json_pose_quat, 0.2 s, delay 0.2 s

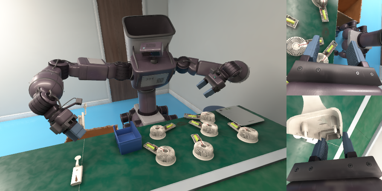R 741 -489 175, 22 57 -79, 60 56 57, 36. L 618 153 215, -27 -74 -61, -94 5 35, 64. Camera 1324 -365 522, -90 23 -36, 27 96 -7
{"right": {"position": [0.741, -0.489, 0.175], "rotation": [0.001, 0.341, 0.884, 0.321], "gripper": 0.036}, "left": {"position": [0.618, 0.153, 0.215], "rotation": [0.407, 0.671, -0.598, 0.165], "gripper": 0.064}}

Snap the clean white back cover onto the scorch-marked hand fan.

{"right": {"position": [0.691, -0.367, 0.198], "rotation": [-0.235, 0.455, 0.774, 0.373], "gripper": 0.033}, "left": {"position": [0.629, 0.096, 0.256], "rotation": [0.426, 0.764, -0.463, 0.141]}}
